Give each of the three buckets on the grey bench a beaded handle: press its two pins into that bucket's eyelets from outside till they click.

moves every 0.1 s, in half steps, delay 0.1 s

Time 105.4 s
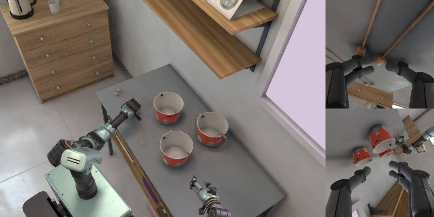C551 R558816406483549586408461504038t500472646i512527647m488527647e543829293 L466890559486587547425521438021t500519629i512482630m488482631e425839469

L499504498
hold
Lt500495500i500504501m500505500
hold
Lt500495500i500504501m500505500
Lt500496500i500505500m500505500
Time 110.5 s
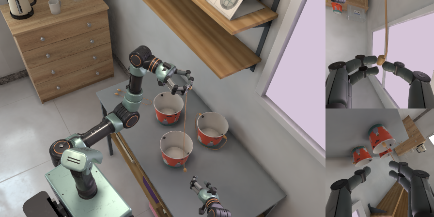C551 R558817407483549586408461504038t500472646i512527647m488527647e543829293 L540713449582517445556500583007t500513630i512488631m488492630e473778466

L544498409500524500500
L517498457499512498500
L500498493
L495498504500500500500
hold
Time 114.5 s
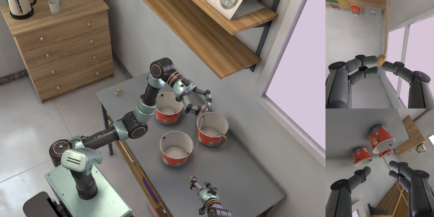C551 R558817406483549586408461504038t500472646i512527647m488527647e543829292 L551714428570518430571500571007t500513630i512488631m488492630e481776453

hold
hold
hold
hold
hold
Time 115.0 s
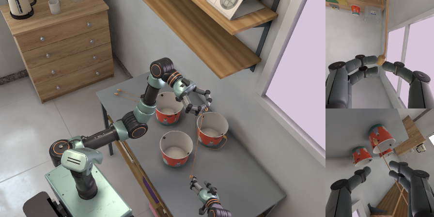C551 R558817406483549586408461504038t500472646i512527647m488527647e543829292 L551714428570518430571500571007t500513630i512488631m488492630e481776453

hold
hold
hold
hold
hold
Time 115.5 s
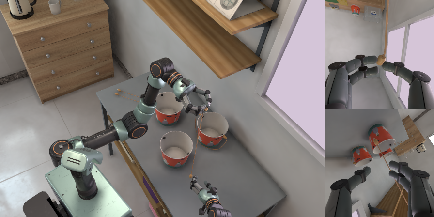C551 R558817406483549586408461504038t500472646i512527647m488527647e543829292 L551714428570518430571500571007t500513630i512488631m488492630e481776453

hold
hold
hold
hold
hold
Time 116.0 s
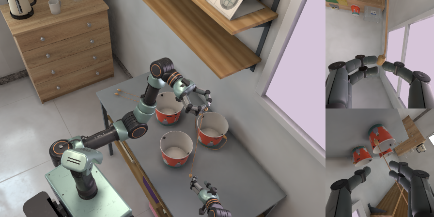C551 R558817406483549586408461504038t500472646i512527647m488527647e543829292 L551714428570518430571500571007t500513630i512488631m488492630e481776453

hold
hold
hold
hold
hold
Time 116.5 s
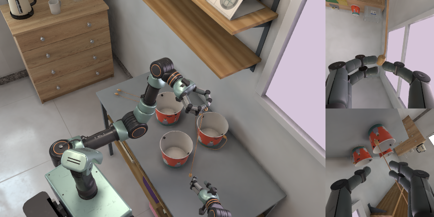C551 R558817406483549586408461504038t500472646i512527647m488527647e543829292 L551714428570518430571500571007t500513630i512488631m488492630e481776453

hold
hold
hold
hold
hold
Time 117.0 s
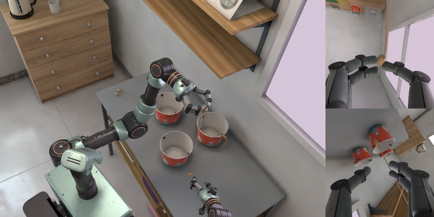C551 R558817406483549586408461504038t500472646i512527647m488527647e543829292 L551714428570518430571500571007t500513630i512488631m488492630e481776453

hold
hold
hold
hold
hold
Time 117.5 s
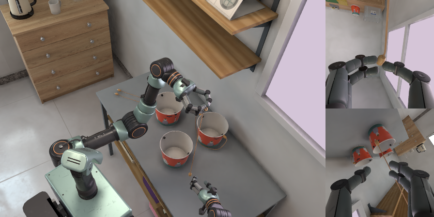C551 R558817406483549586408461504038t500472646i512527647m488527647e543829292 L551714428570518430571500571007t500513630i512488631m488492630e481776453

hold
hold
hold
hold
hold
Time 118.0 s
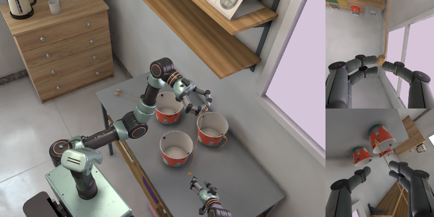C551 R558817406483549586408461504038t500472646i512527647m488527647e543829292 L551714428570518430571500571007t500513630i512488631m488492630e481776453

hold
hold
hold
hold
hold
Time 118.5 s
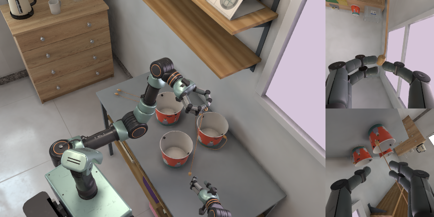C551 R558817406483549586408461504038t500472646i512527647m488527647e543829292 L551714428570518430571500571007t500513630i512488631m488492630e481776453

hold
hold
hold
hold
hold
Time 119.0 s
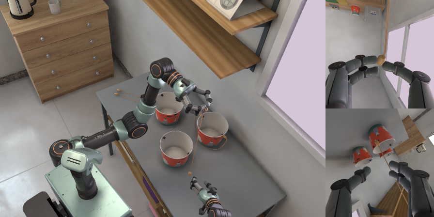C551 R558817406483549586408461504038t500472646i512527647m488527647e543829292 L551714428570518430571500571007t500513630i512488631m488492630e481776453

hold
hold
hold
hold
hold
